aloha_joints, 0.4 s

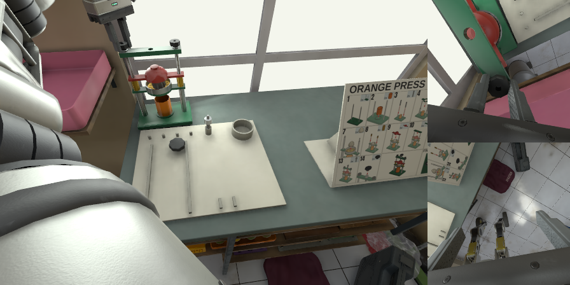R joints 124 33 -109 73 -63 99 -143, 505 -211 406, 0 0 -100, 0 -100 0, 110. L joints 117 73 -114 43 94 -97 67, 383 666 292, 0 0 -100, -99 -15 0, 29. Torso joints 468. Base. Head 41 48. Camera 99 52 540, 50 44 -74, 66 -75 0
[2.041, 1.267, -1.983, 0.743, 1.638, -1.695, 1.173, 0.26, 2.164, 0.579, -1.901, 1.278, -1.106, 1.723, -2.489, 1.00, 0.468, 0.000, 0.000, 0.000, 0.722, 0.837]

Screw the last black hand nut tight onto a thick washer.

[2.036, 1.258, -1.991, 0.732, 1.640, -1.692, 0.259, 0.17, 2.163, 0.579, -1.901, 1.279, -1.106, 1.721, -2.488, 1.00, 0.469, 0.000, 0.000, 0.000, 0.721, 0.837]
